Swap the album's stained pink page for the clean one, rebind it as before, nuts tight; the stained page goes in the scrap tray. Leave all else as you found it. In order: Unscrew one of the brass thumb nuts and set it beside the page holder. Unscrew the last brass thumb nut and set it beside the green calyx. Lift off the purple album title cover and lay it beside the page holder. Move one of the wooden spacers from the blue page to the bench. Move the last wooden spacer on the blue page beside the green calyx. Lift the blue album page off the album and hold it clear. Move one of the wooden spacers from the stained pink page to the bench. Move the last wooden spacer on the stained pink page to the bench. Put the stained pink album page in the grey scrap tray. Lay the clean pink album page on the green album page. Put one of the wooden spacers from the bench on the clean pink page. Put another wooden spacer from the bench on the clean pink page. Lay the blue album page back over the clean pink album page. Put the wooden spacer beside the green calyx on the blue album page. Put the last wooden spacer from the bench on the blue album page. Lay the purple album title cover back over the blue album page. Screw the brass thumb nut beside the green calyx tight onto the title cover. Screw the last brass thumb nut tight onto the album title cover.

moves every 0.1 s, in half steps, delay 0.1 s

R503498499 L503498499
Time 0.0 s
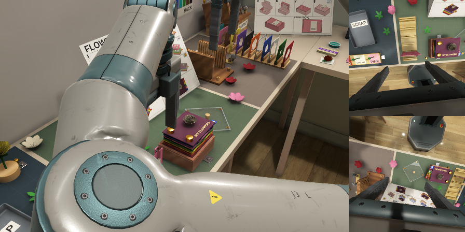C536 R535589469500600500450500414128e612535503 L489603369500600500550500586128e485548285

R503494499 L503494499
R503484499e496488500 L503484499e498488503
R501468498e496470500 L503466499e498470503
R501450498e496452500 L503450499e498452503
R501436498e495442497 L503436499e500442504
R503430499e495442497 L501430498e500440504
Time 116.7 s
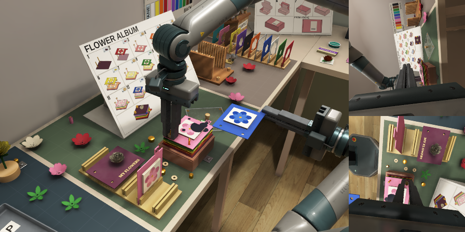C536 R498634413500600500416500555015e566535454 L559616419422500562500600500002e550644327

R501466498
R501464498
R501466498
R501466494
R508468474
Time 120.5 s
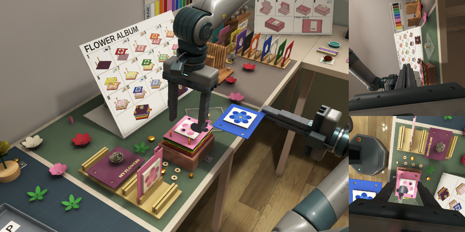C536 R510625417499600500416499554075e577527462 L559616419422500562500600500002e550644327

R508522514
hold
hold
hold
R501508498
R499516497
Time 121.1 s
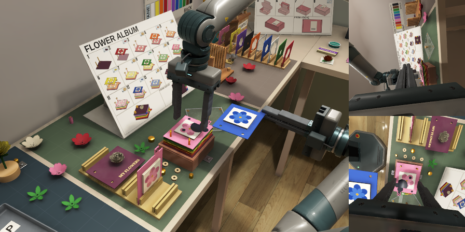C536 R511629420500600500416500554075e578529463 L559616419422500562500600500002e550644327

R499526497
R499528497
R502526497
R502520497
hold
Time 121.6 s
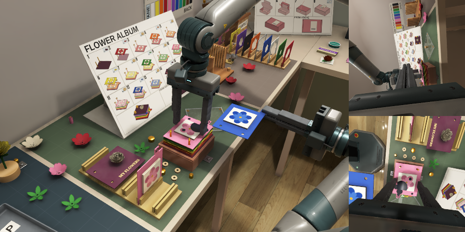C536 R511634420500600500416500554075e576533463 L559616419422500562500600500002e550644327

R501504498500502500486
hold
hold
hold
hold
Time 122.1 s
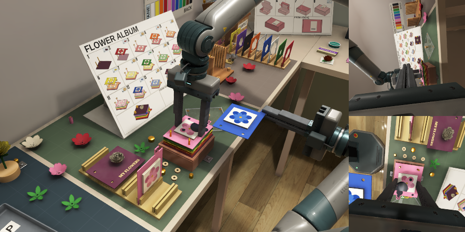C536 R511635420500600500417500555065e576533463 L559616419422500562500600500002e550644327

hold
hold
R501494498
R501486498
R502474497
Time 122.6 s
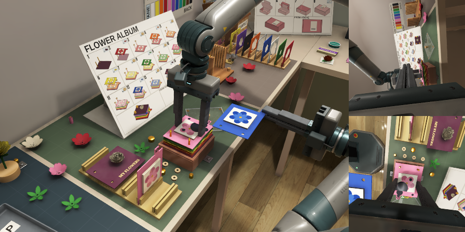C536 R511634420500600500417500555065e577533463 L559616419422500562500600500002e550644327

R502466497
R502462497
R501464498
R499464497
R499462497
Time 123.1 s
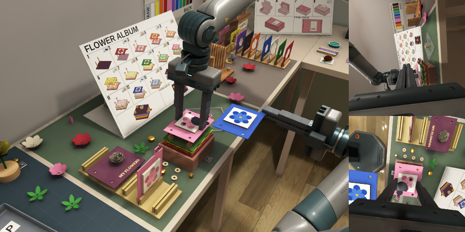C536 R511628420500600500417500555065e578530464 L559616419422500562500600500002e550644327

R499452497
R501442498e506464494
R502428497
R500420496
R500430496
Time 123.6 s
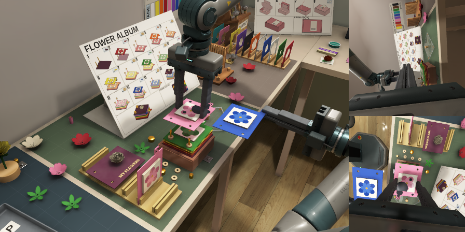C536 R511618420500600500417500555065e579524463 L559616419422500562500600500002e550644327

R501446498
R501470498501500498500
hold
hold
hold
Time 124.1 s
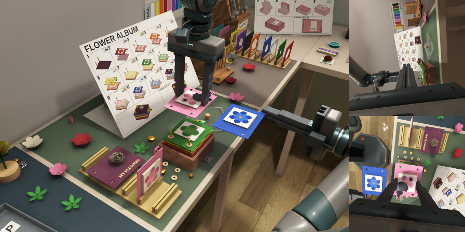C536 R511609420500600500417500555065e581518463 L559616419422500562500600500002e550644327

hold
hold
Le482488515
Le466474531
L501498498e454462545
Le453456547
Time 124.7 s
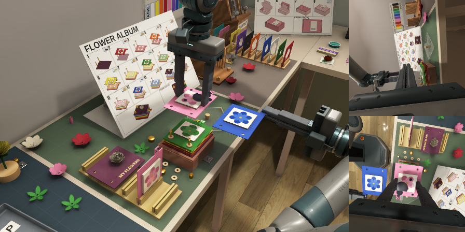C536 R511609420500600500417500555065e581518463 L559616419422500562500600500002e546641331

hold
Le478478522
hold
hold
hold
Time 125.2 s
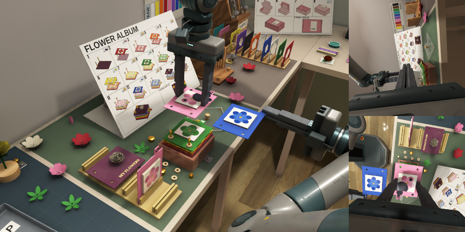C536 R511609420500600500417500555065e581518463 L559616419422500562500600500002e542637336

hold
B500505500
B500516500
B499529500
B499541500
B499550500
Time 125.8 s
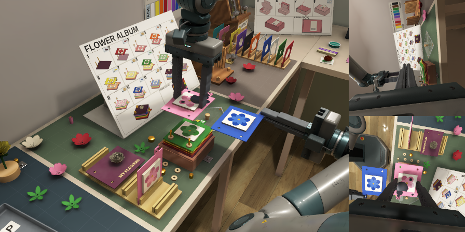C536 R509609417500600500417500555065e578518458 L557616415422500562500600500002e539636331

B499558500
B499564500
B499567500
B499568500
B499566501
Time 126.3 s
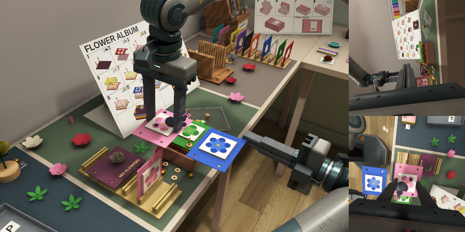C536 R490609387500600500417500555065e557518426 L538616386422500562500600500002e518636300

B499562500
B499555500
B499547500
B499537501
B499525500
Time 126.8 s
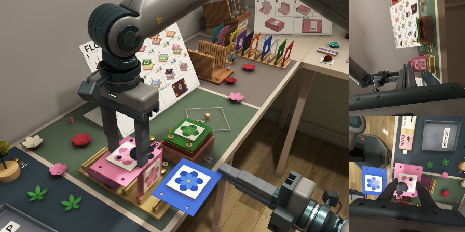C536 R474609362500600501416500555065e543518403 L522616361422500562500600500002e504636277

B500512500
hold
hold
hold
hold
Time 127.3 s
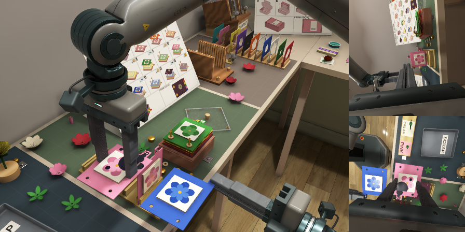C536 R471609359500600500416500555065e541518401 L519616358422500562500600500002e502636274

hold
R491498488500492500500
R480498482500480500500
R457498466500458500500
R435498449500436500500
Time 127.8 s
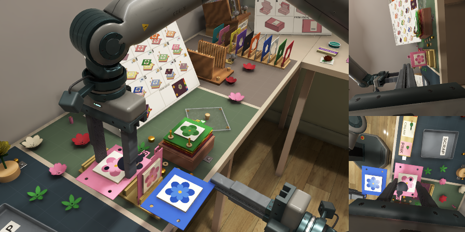C536 R470609357500600500413500550065e538520399 L519616358422500562500600500002e502636274

R413498434502420501500
R399500423502410501500
R393502425501404503500
R389504432501402503500e411542410
R390506446501402503500e418546409
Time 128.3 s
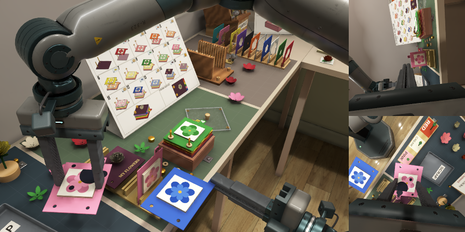C536 R453610346501600500400501501065e525525388 L519616357421500562500600500002e502636274

R392508459501402503500e424548408
R393512473501402503500e431552407
R394518483501402503500e431554398
R400532493501406503500
R411546498501414503500
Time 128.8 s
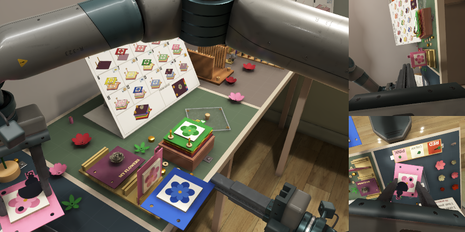C536 R429612338500600499427500432065e507537365 L519616357422500562500600500002e502637274

R433572501502440501500
R456592500
R478608501503488502500
R492608502
R499590502
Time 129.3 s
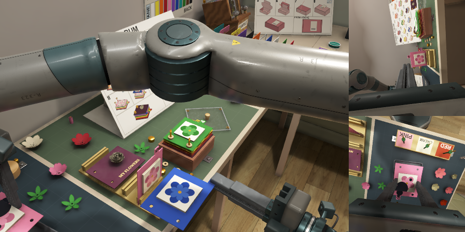C536 R418626337501600500453500412065e501549352 L519616357422500562500600500002e502637274

R502566501
R502536501
R503516499
hold
hold
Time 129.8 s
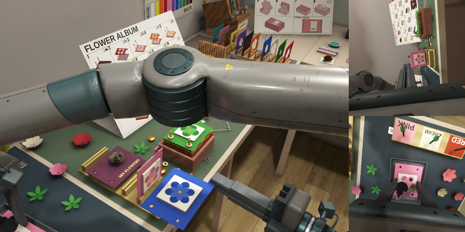C536 R417640338500600500453500412065e500557350 L519616357422500562500600500002e502637274

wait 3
R504498500
hold
hold
R504496500
hold
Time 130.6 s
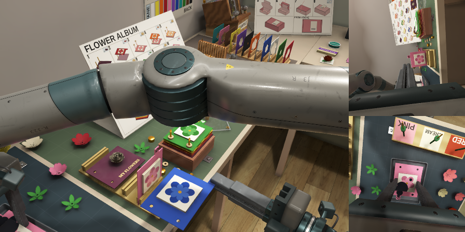C536 R417640338500600500453500412065e501557351 L519616357422500562500600500002e502637274

hold
hold
R503506499
R503516499
R503534499
R504546500
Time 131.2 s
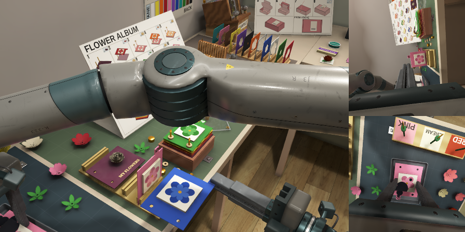C536 R417641338500600500453500412065e501558351 L519616357422500562500600500002e502637274

R504548500
R504542500
R504530500
R504520500
R503510499
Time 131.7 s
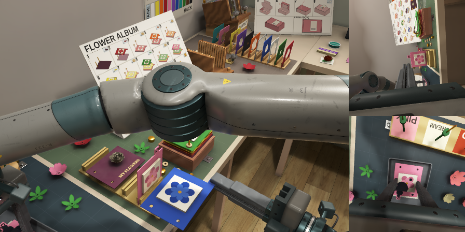C536 R418650338500600500453500412065e501564348 L519616357422500562500600500002e502637274

R503504499500500500510
R504500498500500500509
hold
hold
hold
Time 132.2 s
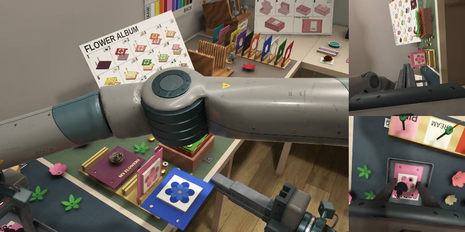C536 R418651338500600500453500412074e501565348 L519616357422500562500600500002e502637274

hold
R503486499
R503470499
R503438499
R503410499
R503384499
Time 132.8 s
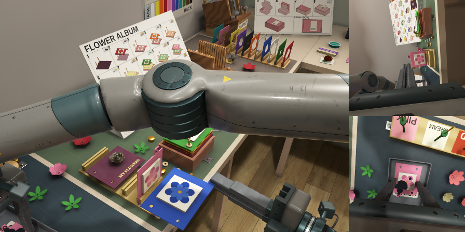C536 R418646338500600500453500412074e501562349 L519616357422500562500600500002e502637274

R504368498
R509360496
R515362495500502500494
R523378488498516499500
R531398483498534499489
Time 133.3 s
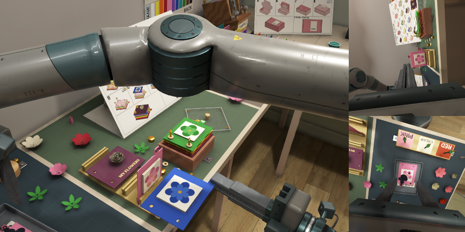C536 R419617338499600500451500413068e502543356 L519616357422500562500600500002e502637274

R536426481498560499500
R537450480500582500488e517452526
R540468479500598500500
R543476476500604500489
R549480475498606499500
